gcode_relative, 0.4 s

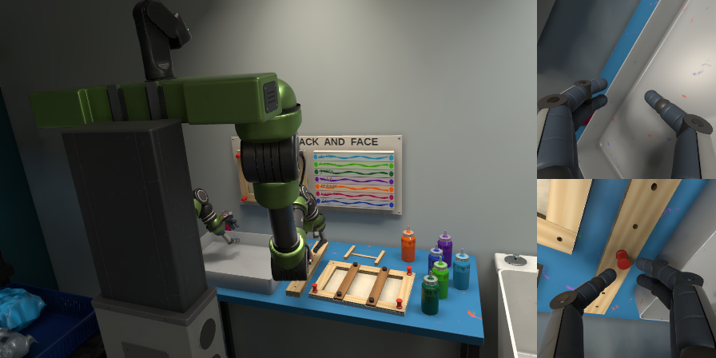R 602 -111 69, 7 21 -98, -50 85 14, 24, tips 0 -21 145, 12 20 147, -12 20 146. L 641 222 87, 72 -26 -64, -68 -44 -59, 46, tips 0 32 145, 12 -31 147, -12 -31 147. Base. Camera -713 -571 805, 87 40 -30, 39 -92 -10

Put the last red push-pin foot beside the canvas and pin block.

T1 G91 G1 X-0.5 Y-1.0 Z-16.5
T2 G91 G1 X0.0 Y0.0 Z0.0 A0.0 B0.0 C0.0 S46.2
